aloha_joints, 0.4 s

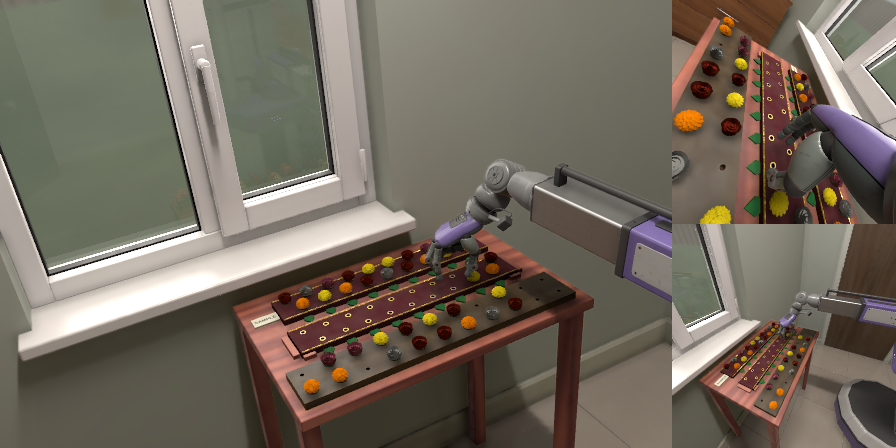R joints -20 94 173 31 -72 -58, 681 334 66, 0 0 -100, 28 96 0, 45, tips 15 17 122, 24 78 123, 6 78 123, -8 30 73, -18 31 66. Torso joints 468. Camera -427 711 804, 88 -11 -46, -19 -97 -12
[-0.348, 1.632, 0.173, 0.533, -1.258, -1.012, 0.49, 0.015, 0.017, 0.122, 0.024, 0.078, 0.123, 0.006, 0.078, 0.123, -0.008, 0.030, 0.073, -0.018, 0.031, 0.066, 0.468]

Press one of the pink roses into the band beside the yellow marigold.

[-0.495, 1.632, 0.167, 0.481, -1.186, -0.877, 0.49, 0.014, 0.017, 0.122, 0.024, 0.078, 0.123, 0.007, 0.078, 0.123, -0.008, 0.030, 0.077, -0.018, 0.032, 0.071, 0.468]
